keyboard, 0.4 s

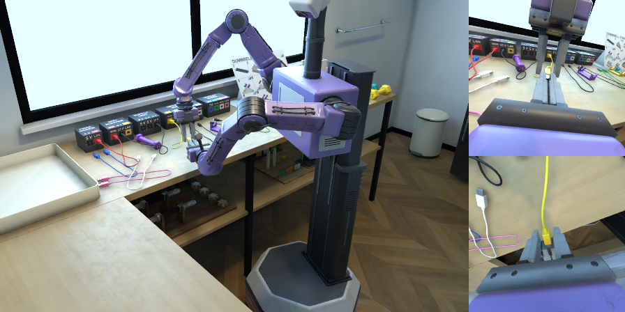R -189 702 1571, 8 98 -19, 91 0 41, 28. L -174 711 1536, -42 0 91, 91 0 42, 7. Base. Camera 801, 0 45 89, 100 0 0

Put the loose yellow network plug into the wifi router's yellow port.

R> f1 k3 l1 L> k7 j16 x7
